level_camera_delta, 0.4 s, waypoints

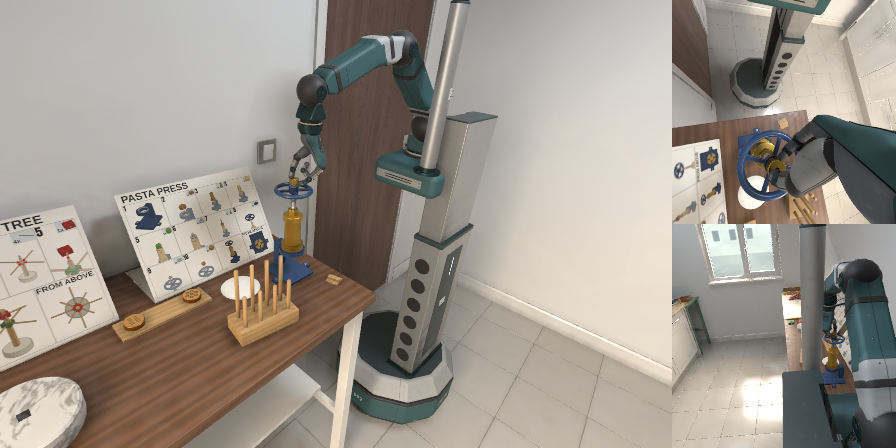R -83 347 948, -60 80 3, 80 60 -5, 6, tips 15 34 123, 16 64 126, 6 44 66. Base. Camera 1528, 4 45 89, 100 -8 0

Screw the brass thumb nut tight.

R496500495500601500494t501506498i501489497m500501497 B500500500
